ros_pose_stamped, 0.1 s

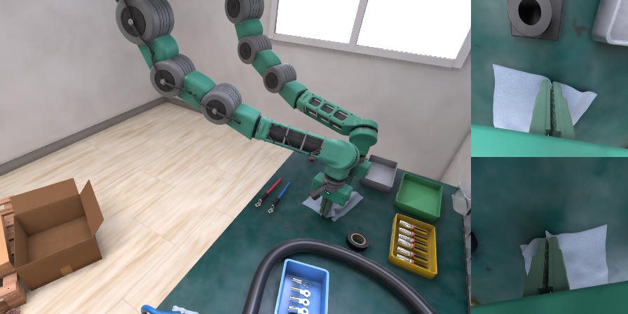R 557 -55 771, 0 0 -100, -99 10 0, 3. L 571 118 771, 0 -1 -100, 100 -10 0, 3. Base. Camera 677 -754 1439, -47 67 -57, 81 59 3
right_pose: {position: {x: 0.5569, y: -0.0547, z: 0.7715}, orientation: {x: -0.669, y: 0.743, z: 0.001, w: 0.001}}
right_gripper: {position: 0.0026}
left_pose: {position: {x: 0.5708, y: 0.1180, z: 0.7709}, orientation: {x: 0.741, y: 0.671, z: -0.004, w: 0.001}}
left_gripper: {position: 0.0027}
base: {forward: 0.0000, left: 0.0000, turn_left: 0.000}

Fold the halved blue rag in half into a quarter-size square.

right_pose: {position: {x: 0.5578, y: -0.0541, z: 0.7975}, orientation: {x: -0.669, y: 0.743, z: 0.001, w: 0.001}}
right_gripper: {position: 0.0044}
left_pose: {position: {x: 0.5725, y: 0.1190, z: 0.7969}, orientation: {x: 0.741, y: 0.671, z: -0.002, w: 0.000}}
left_gripper: {position: 0.0042}
